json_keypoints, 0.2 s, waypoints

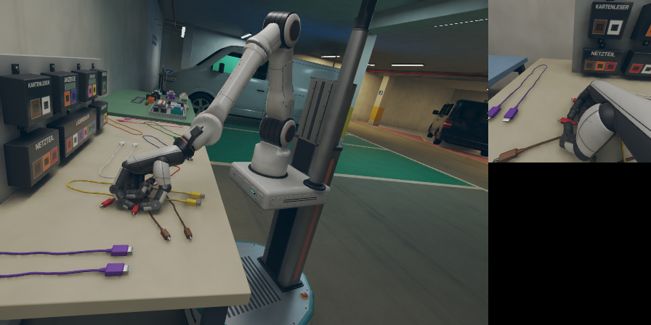R 604 221 848, 24 47 -85, 90 -44 1, 0, tips 26 50 154, 26 78 156, 9 61 99, -14 57 89, -30 57 80. Base. Camera 689 812 1210, -50 -81 -31, -86 47 18
{"arm": {"points": [575.4, 164.4, 949.3, 595.4, 225.5, 847.5, 613.4, 216.7, 847.7], "thumb": [25.9, 49.9, 153.8], "index": [26.1, 77.7, 156.3], "middle": [9.4, 61.4, 99.4], "ring": [-13.9, 57.4, 89.5], "little": [-29.8, 56.7, 80.1]}, "base": [0.0, 0.0, 0.000]}

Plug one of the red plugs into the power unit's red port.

{"arm": {"points": [574.7, 164.4, 946.0, 595.0, 226.0, 844.6, 613.5, 216.6, 844.7], "thumb": [26.9, 68.8, 144.8], "index": [30.1, 59.9, 145.4], "middle": [9.4, 61.4, 95.4], "ring": [-13.9, 57.4, 85.5], "little": [-29.3, 56.9, 78.0]}, "base": [0.5, 0.6, 0.000]}
